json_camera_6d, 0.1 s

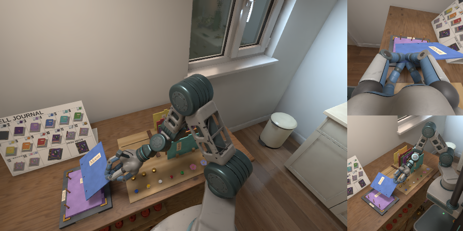R -267 250 667, -83 54 15, 4 -22 97, 5, tips 0 -12 156, 12 0 157, 0 12 156, -12 0 156. Base. Camera 795, 0 -73 -69
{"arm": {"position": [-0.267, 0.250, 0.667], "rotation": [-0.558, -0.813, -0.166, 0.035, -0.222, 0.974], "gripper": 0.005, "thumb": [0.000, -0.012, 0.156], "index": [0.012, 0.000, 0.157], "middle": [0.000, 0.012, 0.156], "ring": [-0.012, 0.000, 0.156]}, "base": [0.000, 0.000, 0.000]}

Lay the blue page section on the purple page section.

{"arm": {"position": [-0.289, 0.279, 0.657], "rotation": [-0.432, -0.898, -0.084, 0.046, -0.115, 0.992], "gripper": 0.000, "thumb": [0.000, 0.008, 0.143], "index": [-0.021, 0.000, 0.131], "middle": [0.000, -0.022, 0.130], "ring": [0.021, 0.000, 0.132]}, "base": [0.000, 0.000, 0.000]}
